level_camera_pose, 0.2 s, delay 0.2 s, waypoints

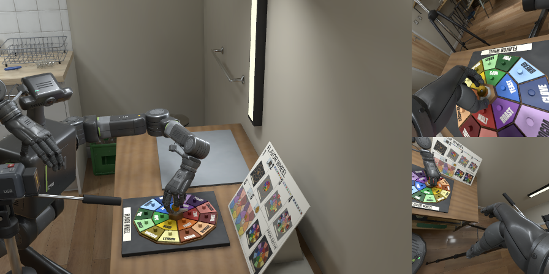R -460 604 1130, -1 100 1, 96 1 -27, 96, tips 15 -12 123, 21 106 124, 4 106 125, -13 107 122, -28 104 102. L -118 926 1384, 0 100 2, 64 -1 77, 39, tips 15 -20 124, 24 -74 125, 6 -74 125, -10 -41 66, -22 -39 59. Base. Camera 997, -1 43 90, 100 1 0
R385651533499600501596501473096t500500500i500500500m500500500r500500500l500500500 L471732596500600502564499577039t500500500i500500500m500500500r500500500l500500500 B500500500

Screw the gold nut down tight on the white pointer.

R385651533500600500596500472096 L470731596501600500488500599040i500499500r500500499
